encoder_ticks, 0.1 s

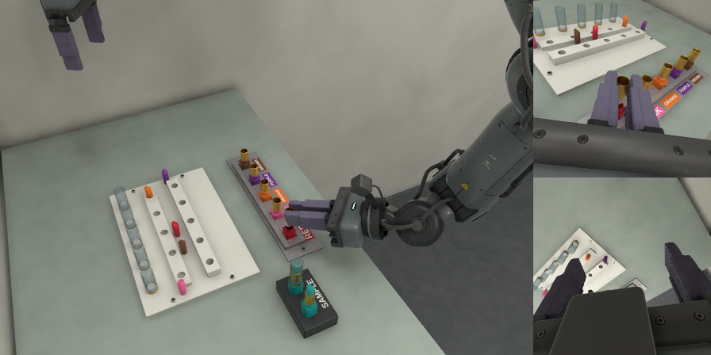R joints 28 -14 -26 69 2 -100 27, 534 22 264, 0 0 -100, 0 -100 0, 94. L joints -36 23 -47 65 55 41 -142, 128 219 75, 94 -22 -26, -23 -97 0, 14. Torso joints 676. Base. Camera 108 760 668, 9 -72 -69, -99 -11 -1
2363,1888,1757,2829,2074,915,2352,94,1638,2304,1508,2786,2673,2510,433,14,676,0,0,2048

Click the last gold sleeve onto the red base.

2363,1888,1757,2830,2074,915,2352,94,1638,2302,1509,2782,2674,2513,434,0,676,0,0,2048
